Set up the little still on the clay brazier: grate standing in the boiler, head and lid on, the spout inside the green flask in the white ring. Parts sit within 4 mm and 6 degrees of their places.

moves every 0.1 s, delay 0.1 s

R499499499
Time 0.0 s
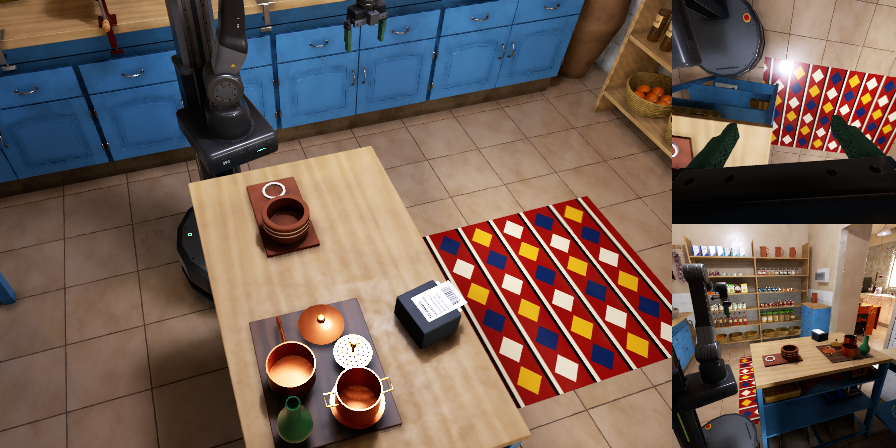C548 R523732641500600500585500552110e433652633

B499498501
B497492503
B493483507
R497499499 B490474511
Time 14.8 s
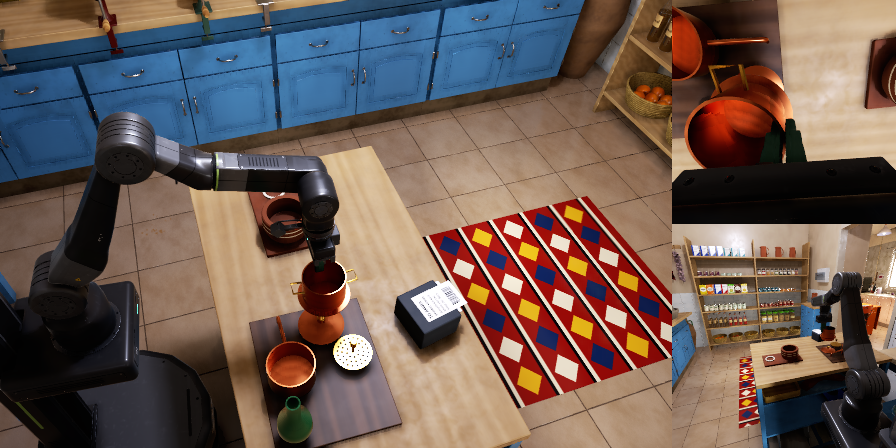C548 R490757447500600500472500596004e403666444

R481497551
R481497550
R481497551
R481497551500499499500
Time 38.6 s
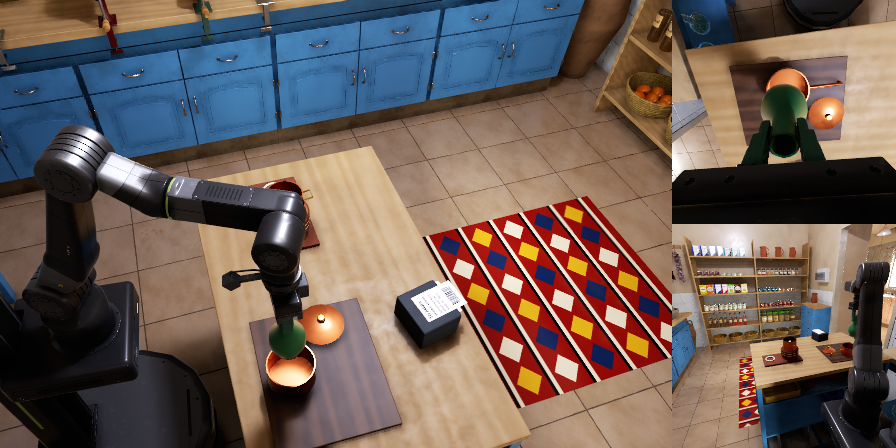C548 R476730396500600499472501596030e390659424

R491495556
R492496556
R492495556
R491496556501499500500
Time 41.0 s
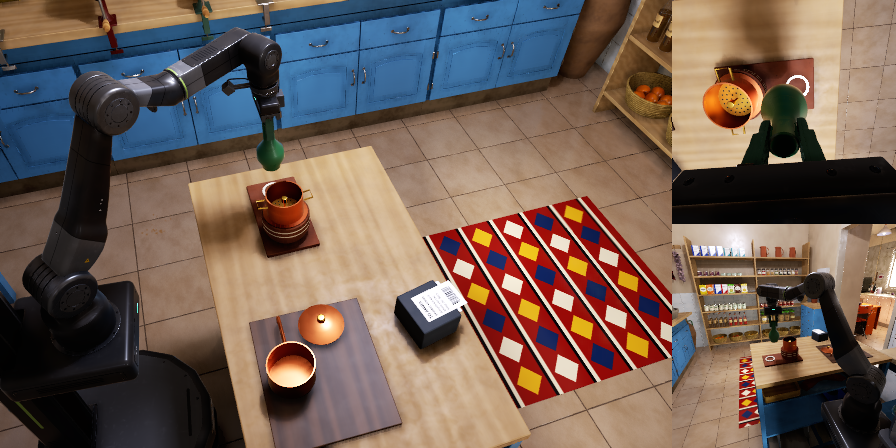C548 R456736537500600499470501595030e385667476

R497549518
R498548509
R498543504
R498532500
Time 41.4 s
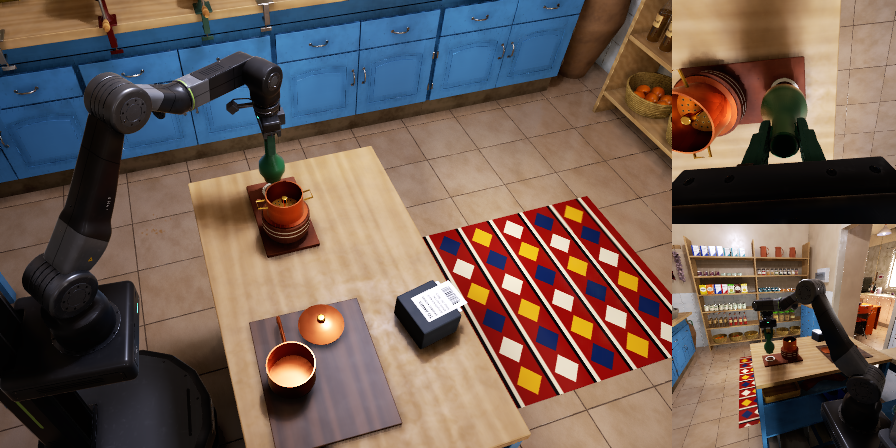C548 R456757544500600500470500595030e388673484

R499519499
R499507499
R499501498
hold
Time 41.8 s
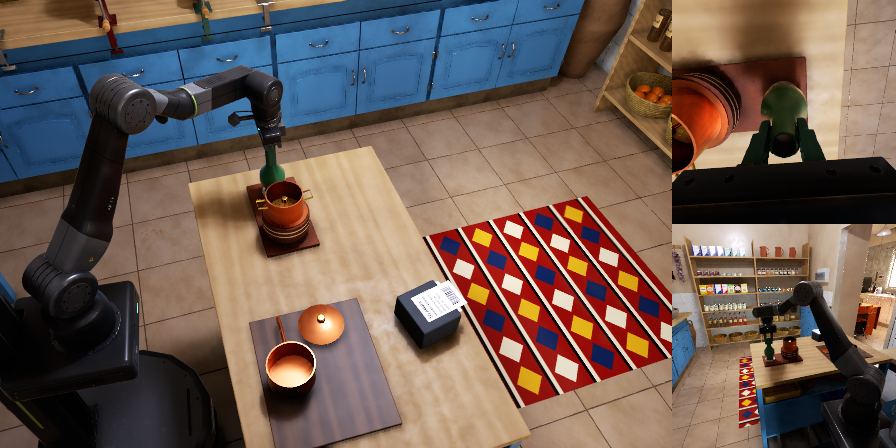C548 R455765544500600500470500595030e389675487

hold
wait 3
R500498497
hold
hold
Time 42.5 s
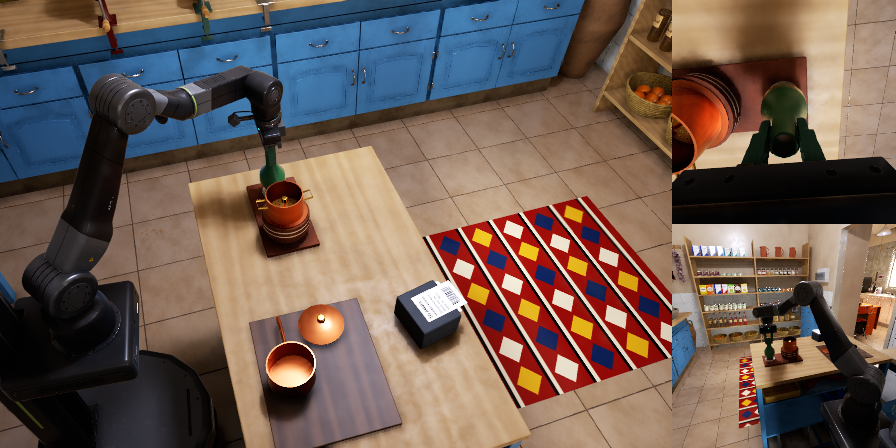C548 R455765544500600500470500595030e389675486

hold
R499504499
R499509499
R499511499
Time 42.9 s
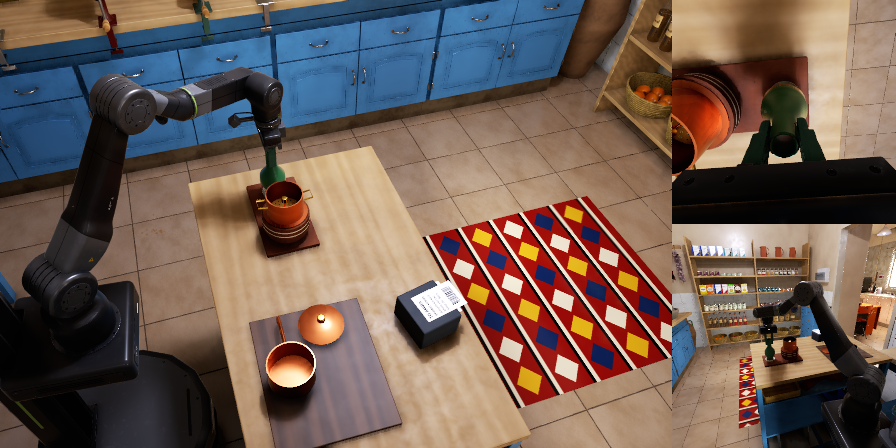C548 R456765544500600500470500595030e390675486

R499509499
hold
R499500499
hold
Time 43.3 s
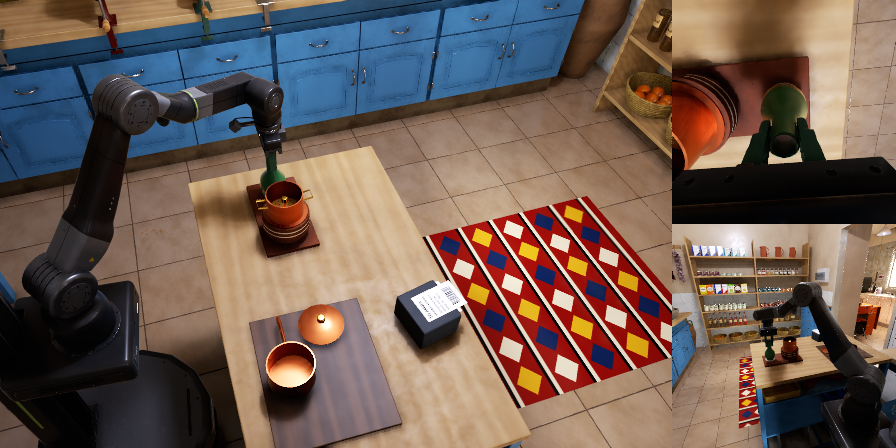C548 R456769544500600500470500595030e390676487

hold
R499500499500500500520
hold
hold
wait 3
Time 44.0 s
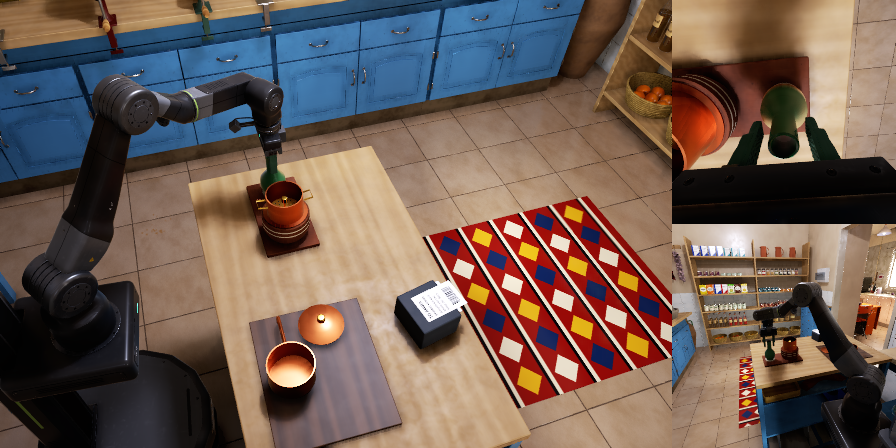C548 R456770544500600500470500595050e390676488

R499495498
R499489499
R500478498
R500466497
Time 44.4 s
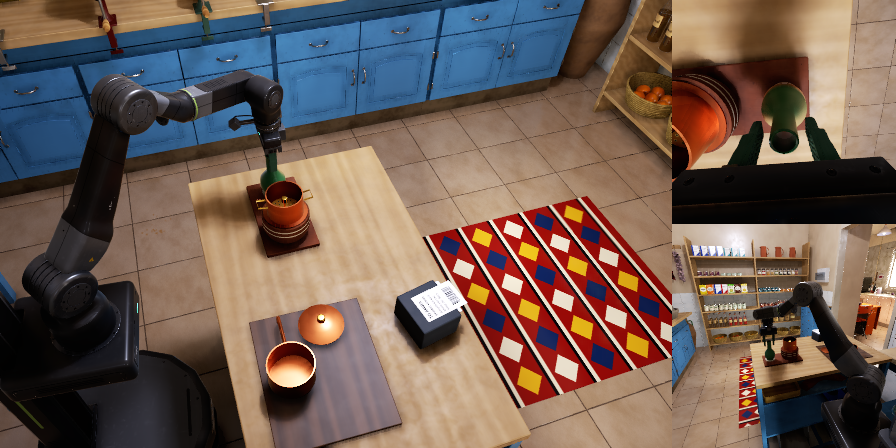C548 R455767544500600500470500595050e390676487

R501462487
R503469470
R506482455500500500497
R507495448
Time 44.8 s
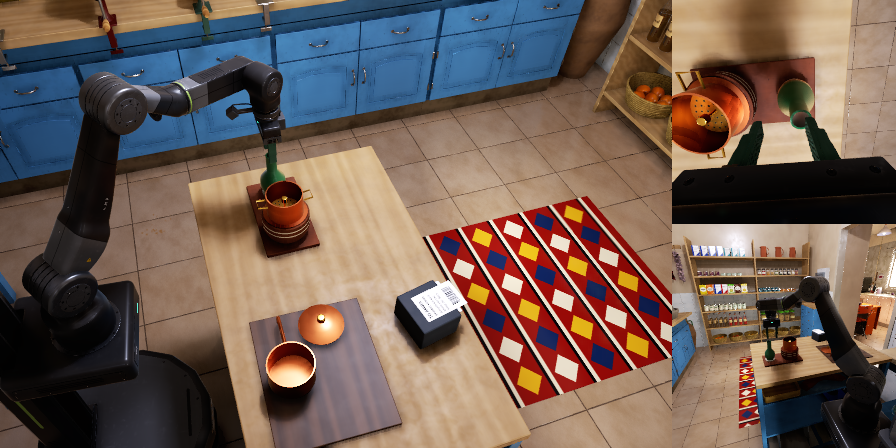C548 R457753535500600500470500595050e387670481

R507503446500501500495
R507505445
R507505444
R507505444
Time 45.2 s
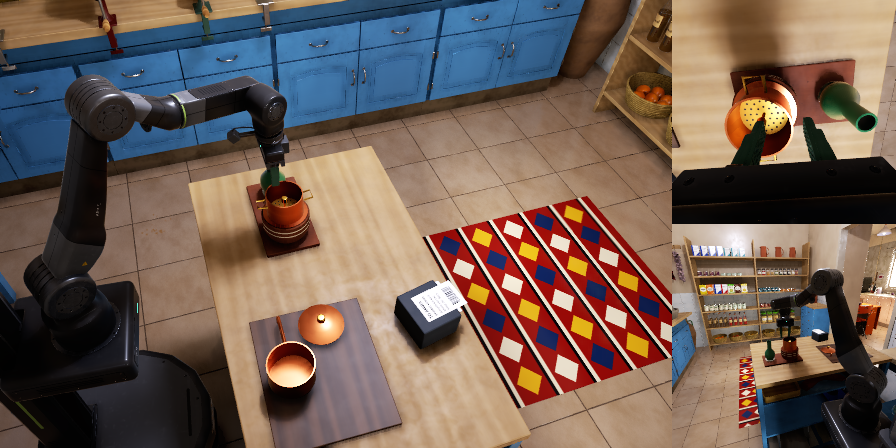C548 R460754513500600500471500596045e386664469

R507505445499500500496
R507505445
R507505445
R507505445500501500500
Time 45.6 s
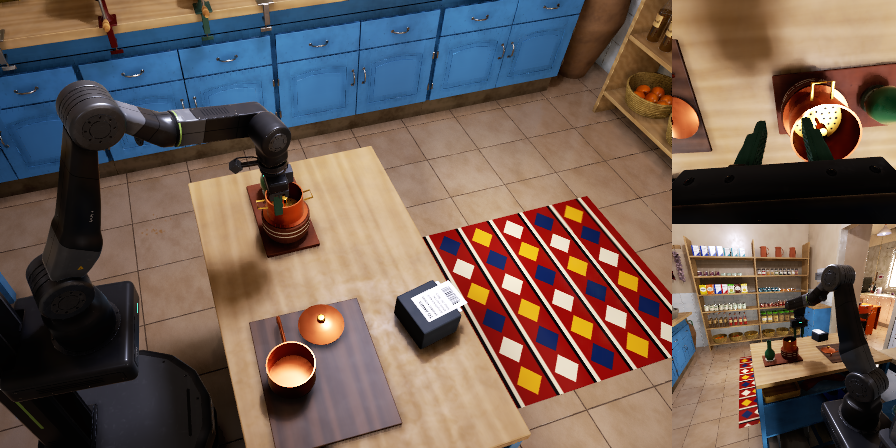C548 R463757492500600500471500596041e386660458

R507505446500501499495
R507506446
R507506445
R507505445
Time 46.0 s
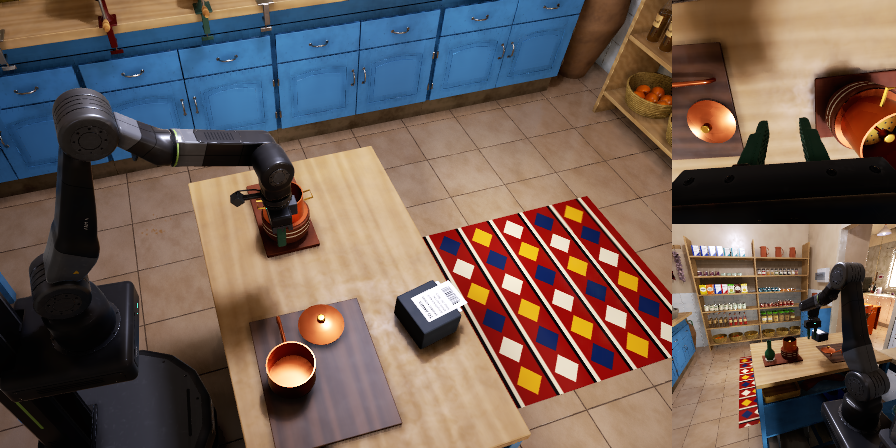C548 R467760466500600500471500596036e386659450

R506505446
R507505446
R507505446
R507505446499501500500
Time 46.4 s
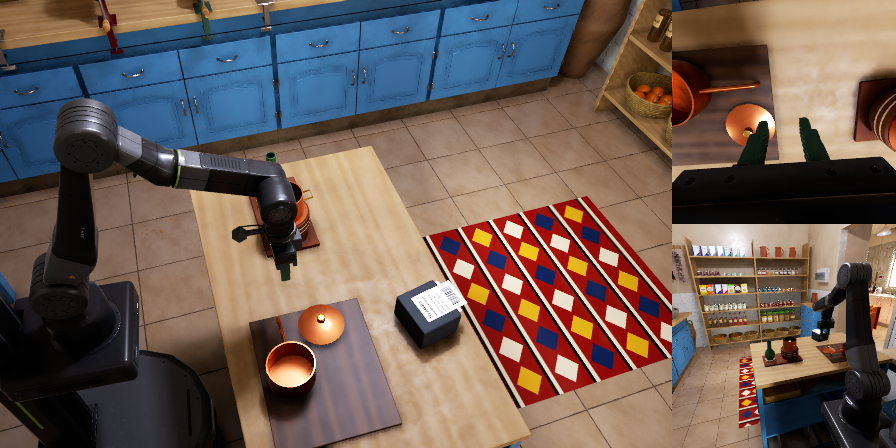C548 R471762442500600500471500596036e389659442

R507505446
R507506446
R507506446
R507506446500501500500
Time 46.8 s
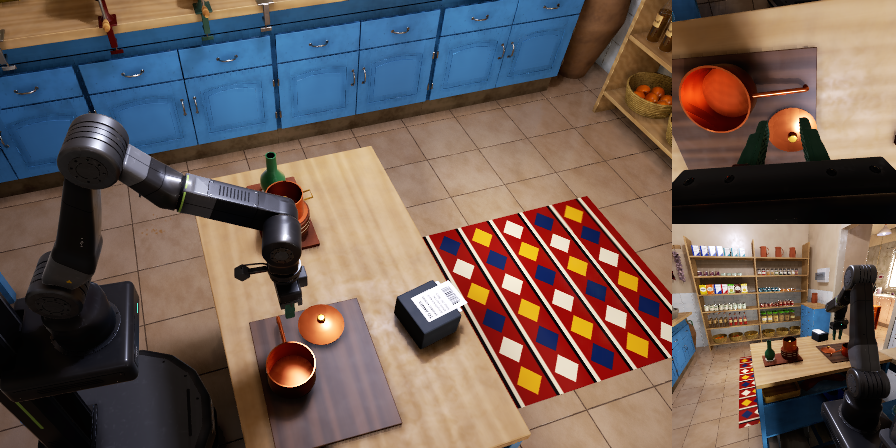C548 R474765422500600500472500596036e394660434

R507506446
R506506446
R506507449
R506509454
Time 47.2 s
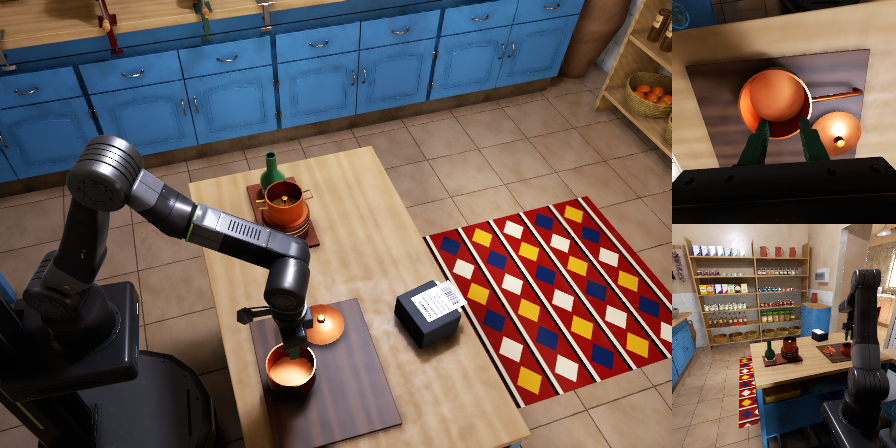C548 R478768396500600501473499596036e401664424

R504510465
R502509478
R500506490
hold
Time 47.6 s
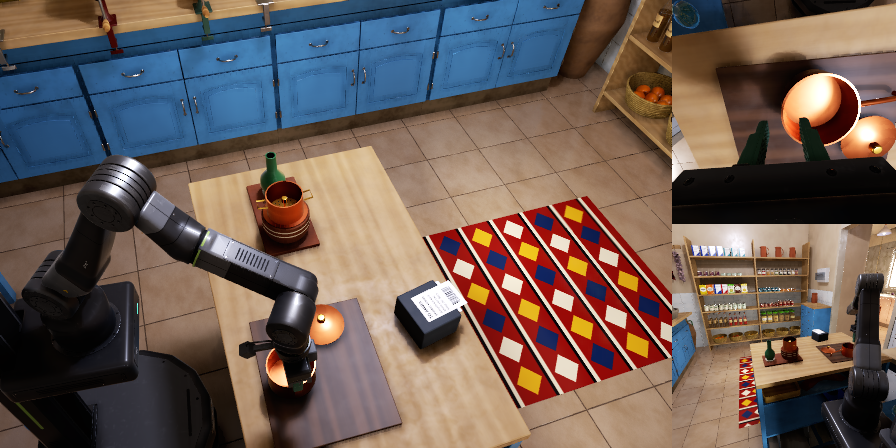C548 R480772383500600501473499596036e406668417

hold
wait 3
R499499502
hold
R499499502
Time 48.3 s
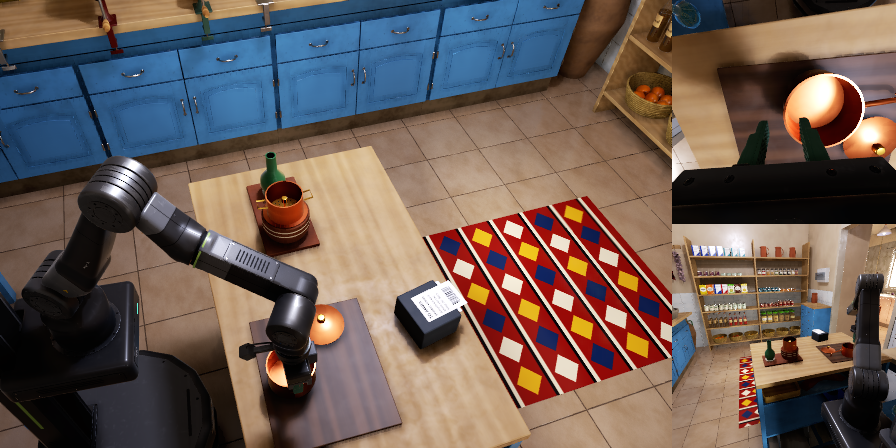C548 R480773382500600500473500596036e407669417

hold
hold
R499503501
R499508500
R499516500
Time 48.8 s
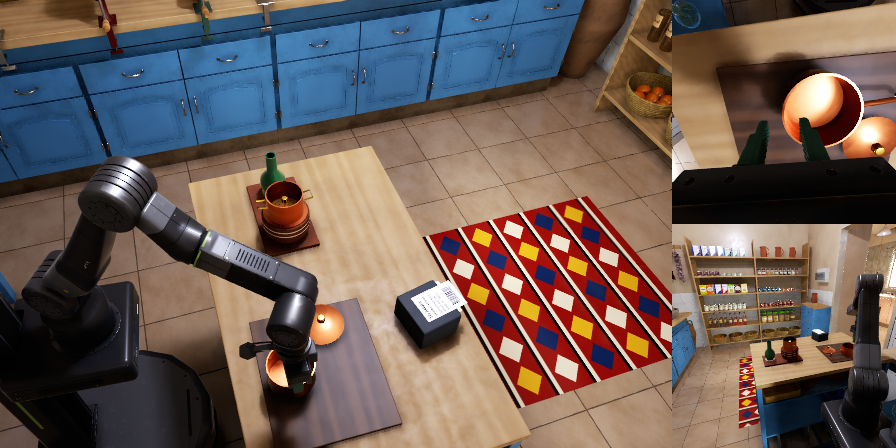C548 R480773382500600500473500596036e407669417

R499521500
R498523501
R499521501
R499516501
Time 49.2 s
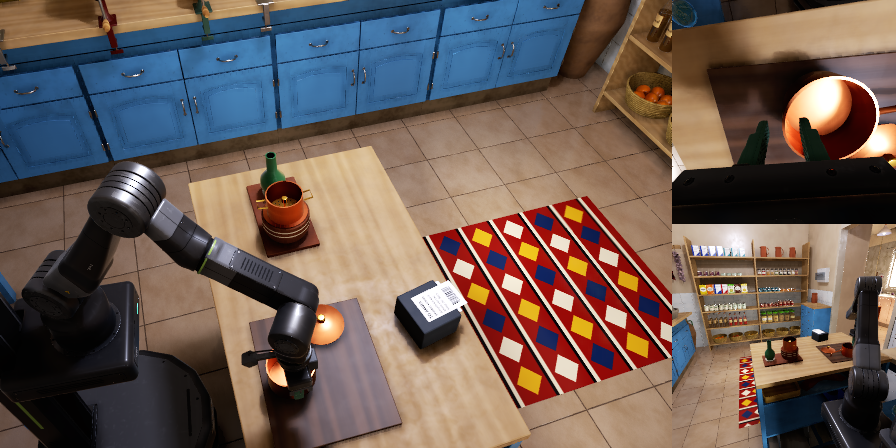C548 R480782382500600500473500596036e410672416

R499510501
R499504500
hold
hold
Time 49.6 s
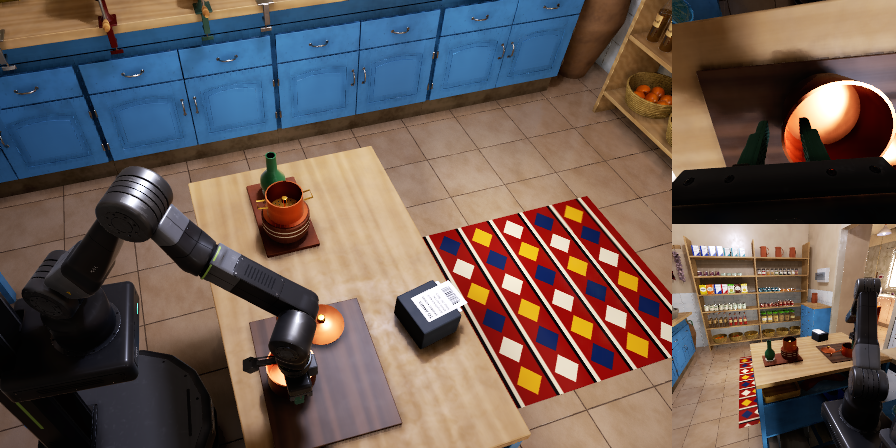C548 R480787382500600500473500596036e413674415

R499499501500500500464
hold
hold
hold
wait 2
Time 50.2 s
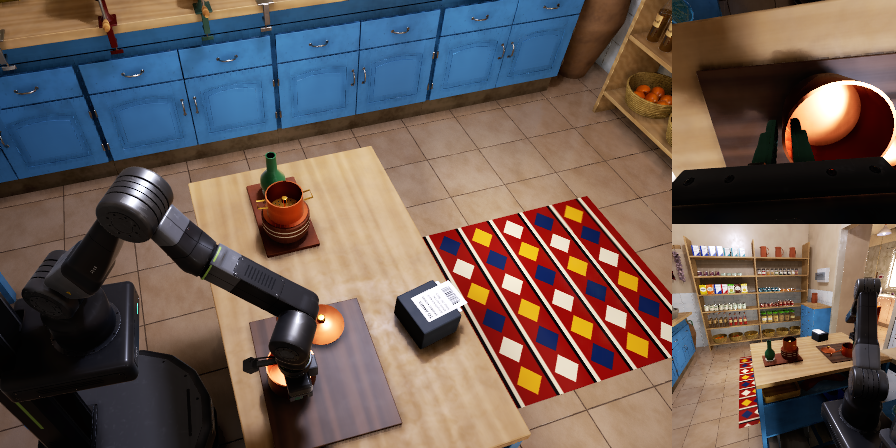C548 R480787382500600500473500596005e413674415

hold
hold
R498492501
R498484502
R499469507
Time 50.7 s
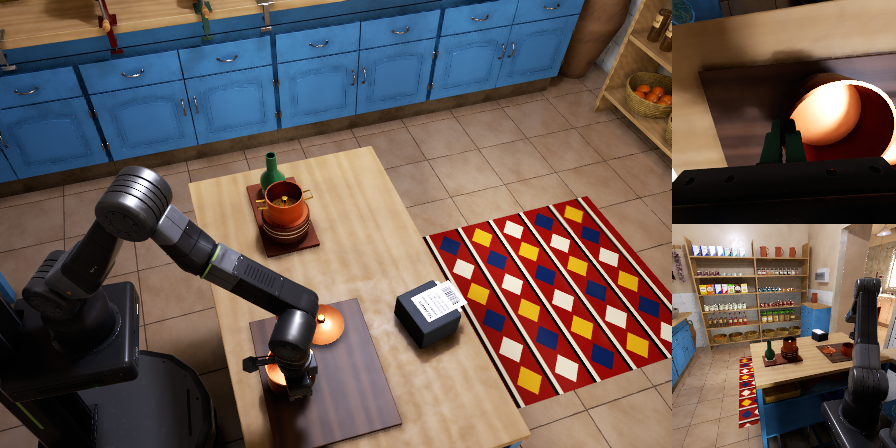C548 R480786382500600500473500596004e412673416

R499457512
R497452522
R496454531
R496459539
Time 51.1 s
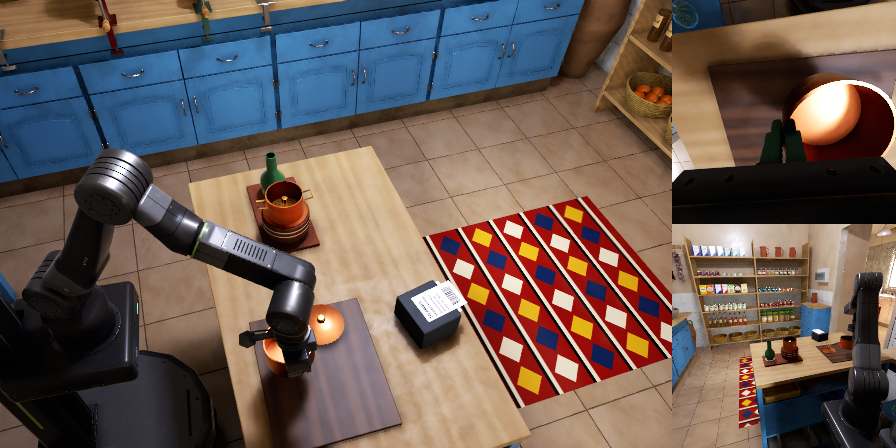C548 R479768389500600500473500596004e405667420

R496465545
R496471550
R495476553501499500500
R495481554
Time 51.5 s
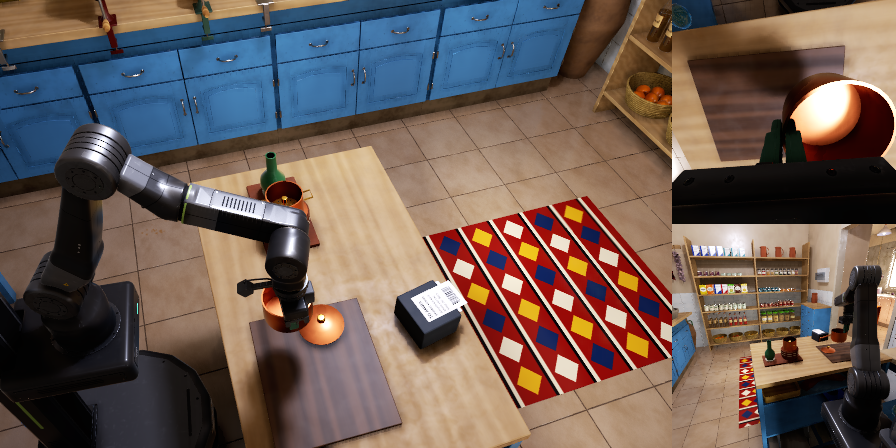C548 R478755409500600499473501596004e395661428

R494484555
R495485555
R495485556501499500500
R495486556
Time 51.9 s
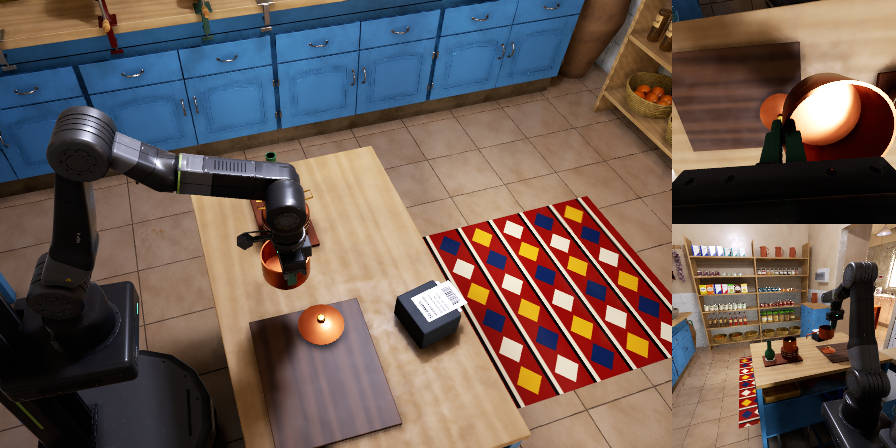C548 R476749429500600499472501596004e389658436

R495487555
R495486555501499500500
R495486555
R495488556
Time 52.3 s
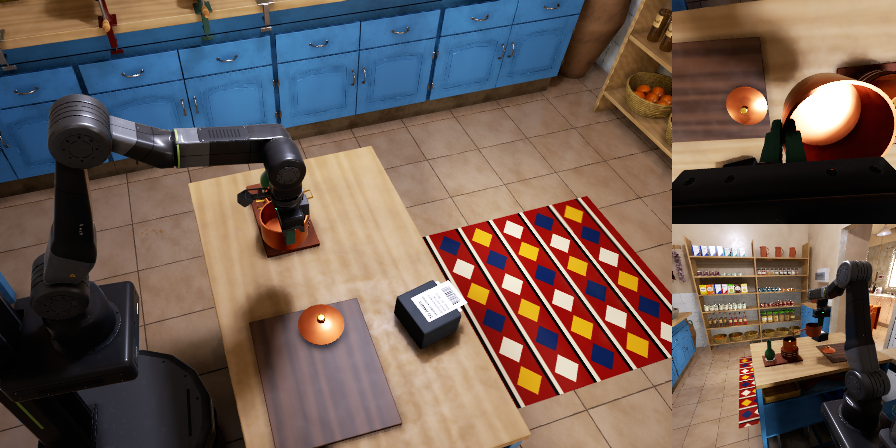C548 R474743456501600499471501596004e386658444

R495489556501499501500
R495492556
R495497555501499500500
R495505550
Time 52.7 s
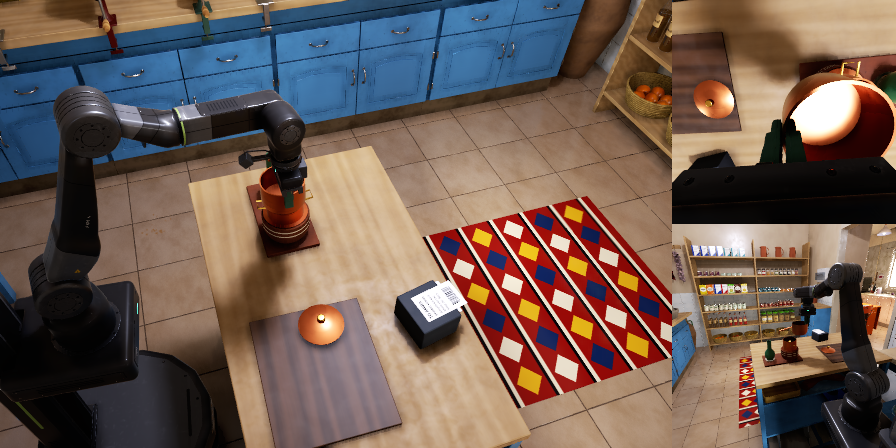C548 R472739480500600499470501595004e386659452

R496513541
R497515525
R498513510
R499507501
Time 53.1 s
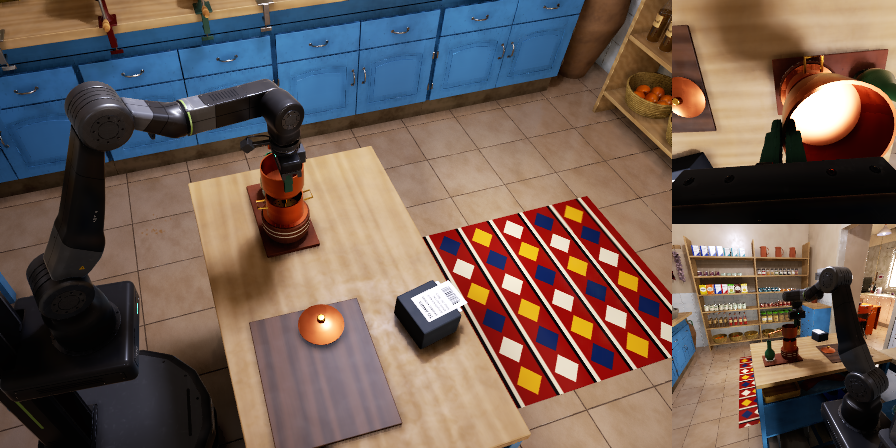C548 R471745496500600499470501595004e388662460

hold
hold
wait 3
R499498498
hold
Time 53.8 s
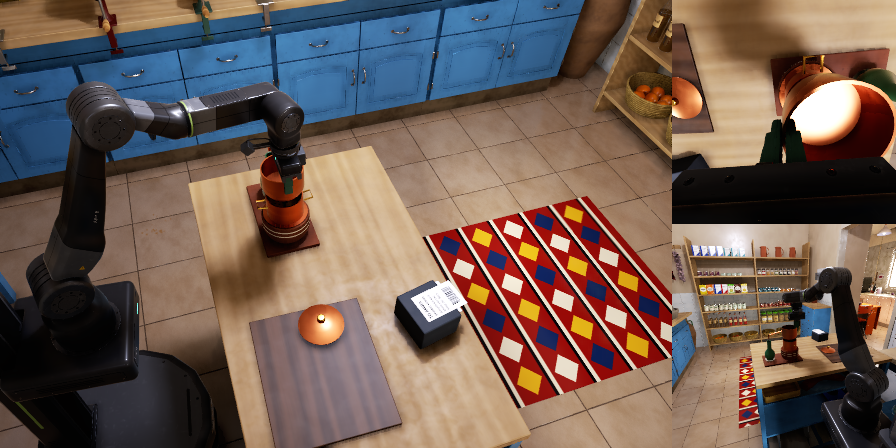C548 R471746496500600499469501595004e389662460

R499499498
hold
hold
hold
R499503499
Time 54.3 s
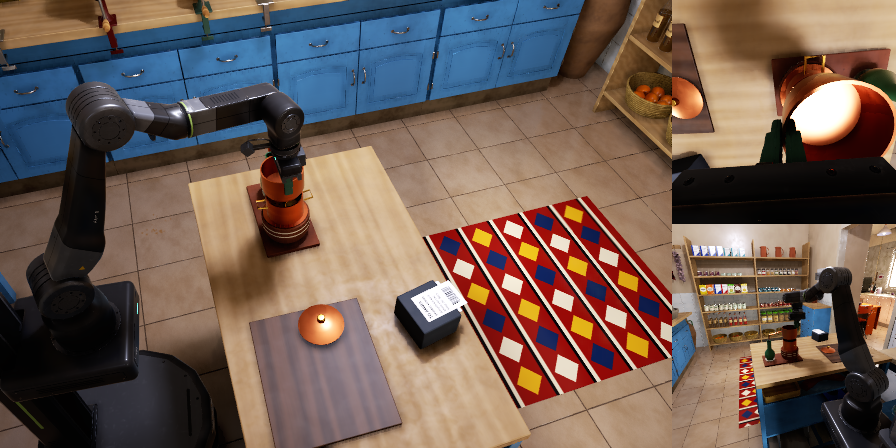C548 R471746495500600499469501595004e389662460

R499508499501501500500
R499511500
R499512500
R499511499
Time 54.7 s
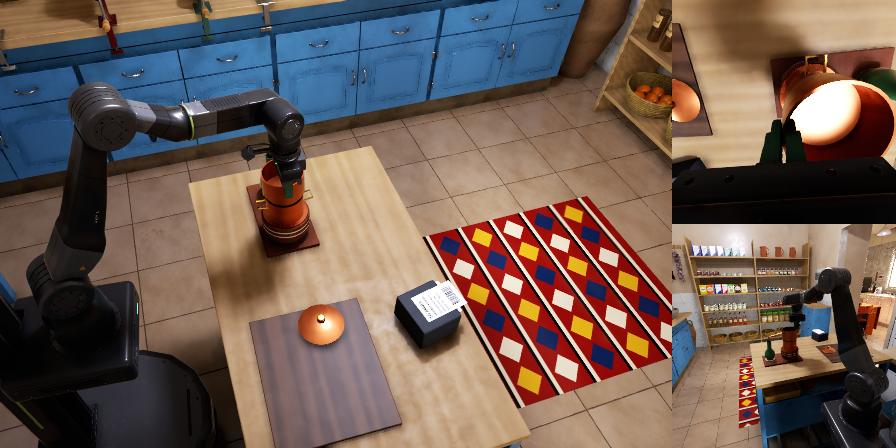C548 R471750495500600500470500595004e390663461

R499508499
hold
hold
R499499499
hold
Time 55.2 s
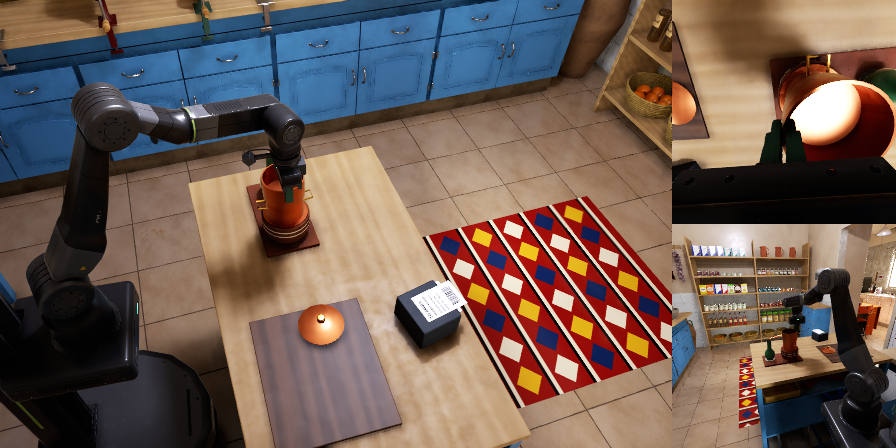C548 R471754495500600500470500595004e391663461

R499500499500500500522
hold
hold
hold
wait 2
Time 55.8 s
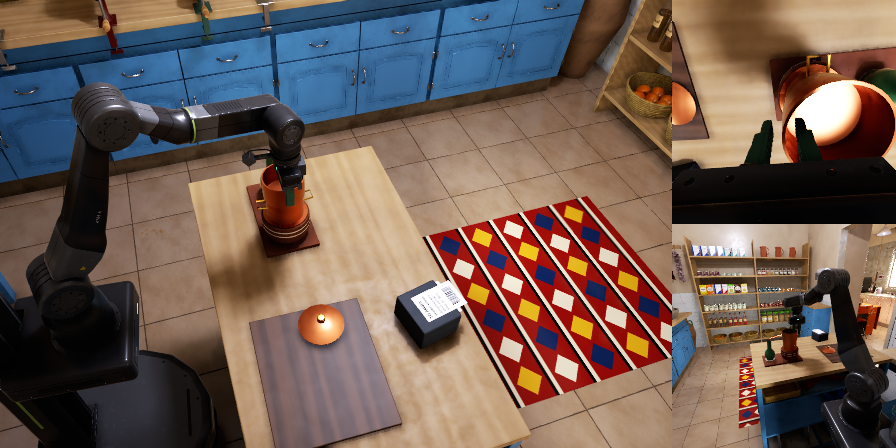C548 R471754495500600500470500595026e391663461

R499498499
R499493499
R499485499
R500471498
R501462493500500500507
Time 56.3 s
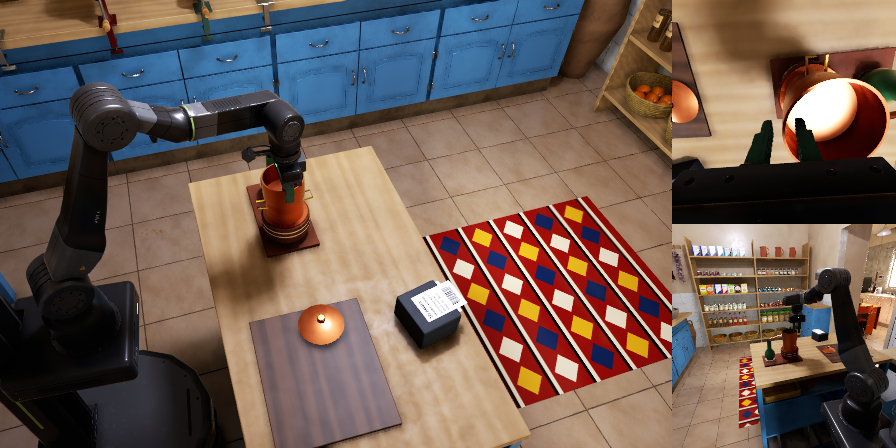C548 R471750495500600500470500595026e390663461

R506470477
R511486462500500500513
R514506454500501500500
R514520453500501500519
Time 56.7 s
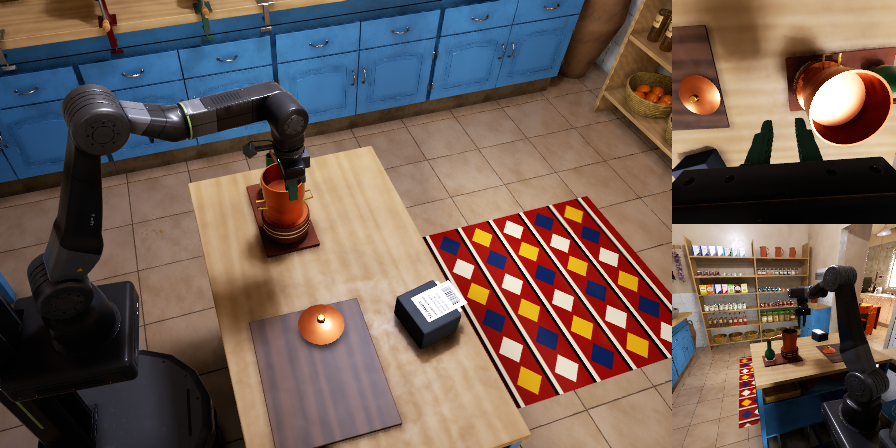C548 R475740484500600500470500595031e389661456

R514527453
R514527453
R514527453
R514527453500501500500
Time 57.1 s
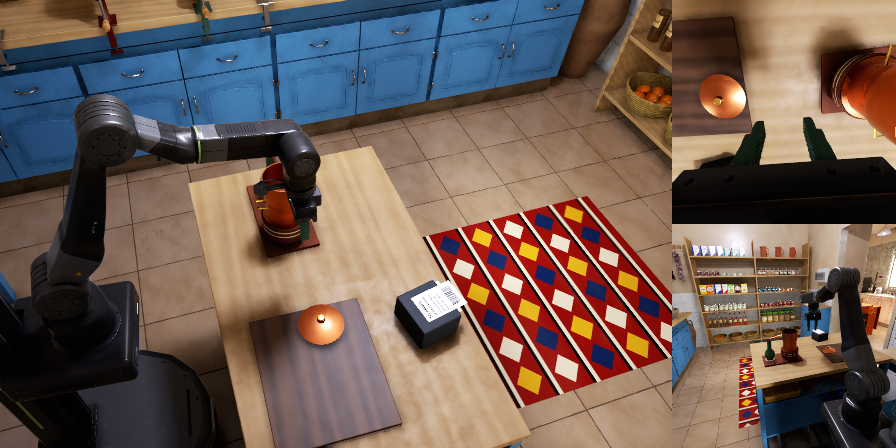C548 R481751464500600500471500596045e394662450

R514528453
R514528454499501499500
R513529455499501499500
R513530457
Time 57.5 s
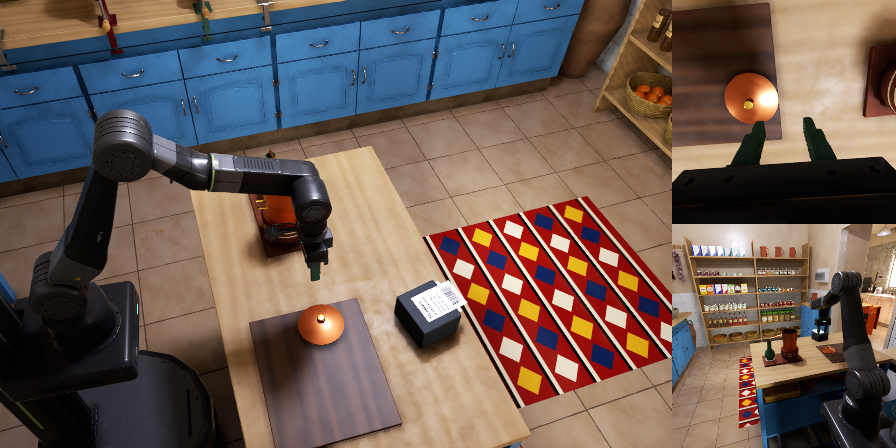C548 R487762447500600500472500596045e402666444

R511533465
R507534474
R503528486
R500518495
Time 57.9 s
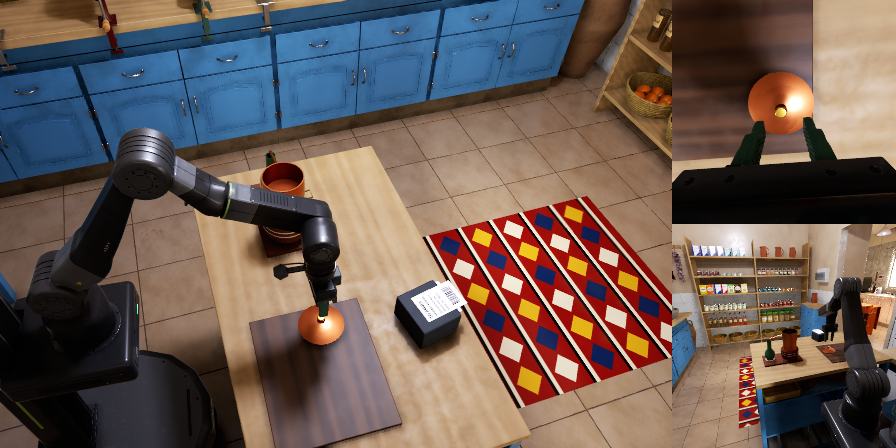C548 R492778430500600500473500596045e412672439

R499508499
hold
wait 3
R499499501
R499499502
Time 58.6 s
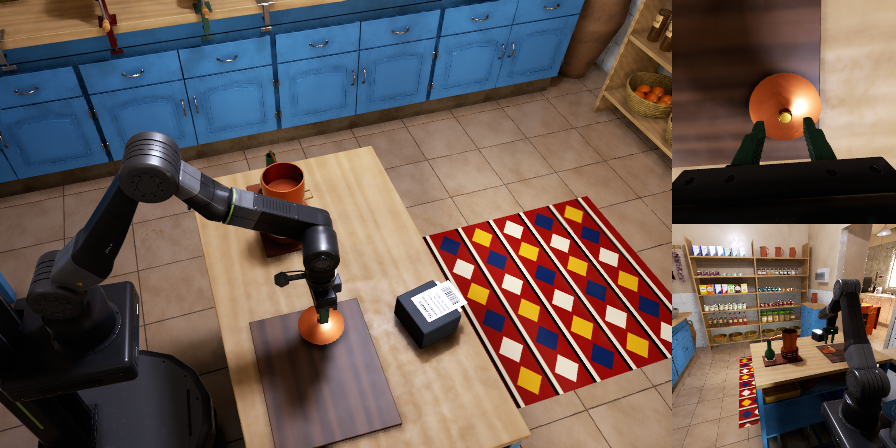C548 R492782430500600500473500596045e414673438

hold
hold
hold
R499503500
R499509500
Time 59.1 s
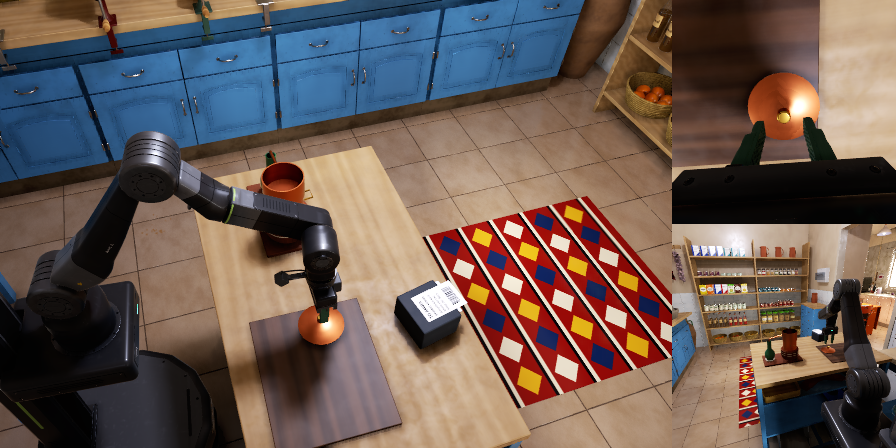C548 R492782430500600500473500596045e414673439

R499516500500501500500
R499520500
R499517500
R499512500
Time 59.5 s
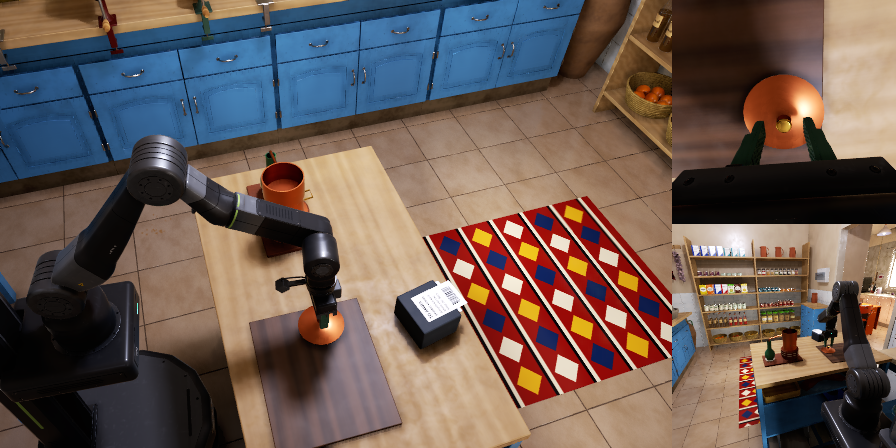C548 R492789430500600500473500596045e417676439

R499506500
hold
hold
R499499500500500500460
R499499500500500500460
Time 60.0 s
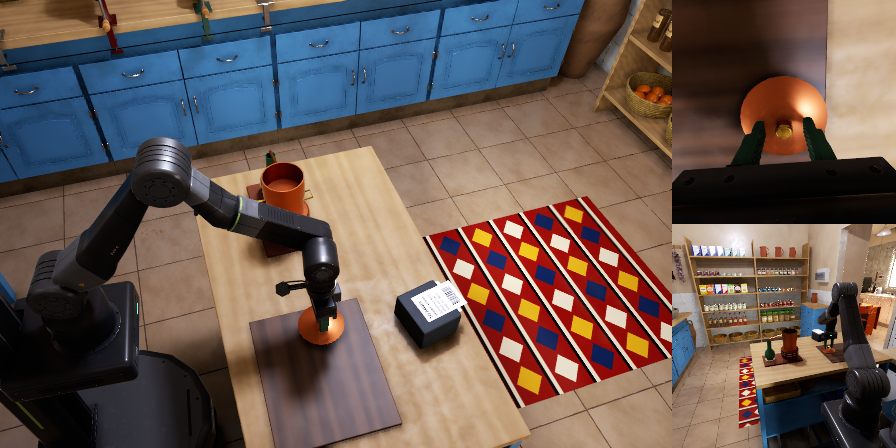C548 R492791430500600500473500596045e418677439

R499499500500500500460
R499499500500500500470
hold
hold
